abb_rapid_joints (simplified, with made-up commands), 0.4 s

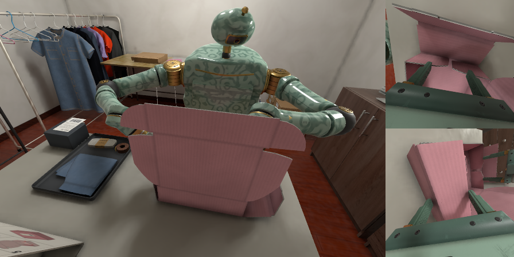R joints 92 56 -75 103 135 -73 59, 545 -151 850, 1 71 -71, 0 71 71, 86. L joints 101 30 -79 101 128 -122 22, 535 113 836, -1 0 -100, 100 0 -1, 84. Torso joints 156. Base. Camera 967 -8 1266, -83 -13 -54, -17 98 4
T_ROB_R: MoveAbsJ [91.7,55.8,-74.8,103.2,135.1,-73.0,58.8], v10, fine, tool0;
T_ROB_R: g_MoveTo 86.4;
T_ROB_L: MoveAbsJ [101.2,29.8,-79.1,100.8,128.5,-122.3,22.5], v10, fine, tool0;
T_ROB_L: g_MoveTo 84.1;
Set_torso [156.4];
Set_base [0.0,0.0,0.0];

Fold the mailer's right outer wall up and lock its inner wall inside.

T_ROB_R: MoveAbsJ [99.0,50.7,-81.3,103.9,127.4,-81.0,72.7], v80, fine, tool0;
T_ROB_R: g_MoveTo 74.4;
T_ROB_L: MoveAbsJ [100.0,29.5,-79.2,99.6,127.7,-122.2,21.5], v20, fine, tool0;
T_ROB_L: g_MoveTo 86.0;
Set_base [0.0,-0.1,0.0];
